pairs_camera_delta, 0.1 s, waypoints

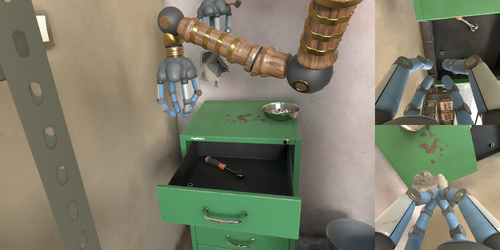R 115 -329 1128, 9 92 37, -99 11 -3, 5, tips 0 -11 179, 13 0 180, 0 13 180, -14 1 179. L -22 -49 930, 10 92 37, 91 -23 34, 36, tips 0 28 179, 27 0 179, 0 -28 179, -28 0 179. Camera 1297, -10 -92 -38

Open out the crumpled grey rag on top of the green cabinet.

R: position x=+0 y=-4 z=+1 rotation rx=+0.2 ry=+0.0 rz=-0.1 grip=-5 thumb thumb_x=+0 thumb_y=+18 thumb_z=-11 index index_x=-26 index_y=+0 index_z=-17 middle middle_x=+1 middle_y=-27 middle_z=-17 ring ring_x=+25 ring_y=-1 ring_z=-16 | L: position x=+0 y=+0 z=+0 grip=-1 index index_x=+0 index_y=+0 index_z=+0 middle middle_x=+0 middle_y=+0 middle_z=+0 ring ring_x=+0 ring_y=+0 ring_z=+0
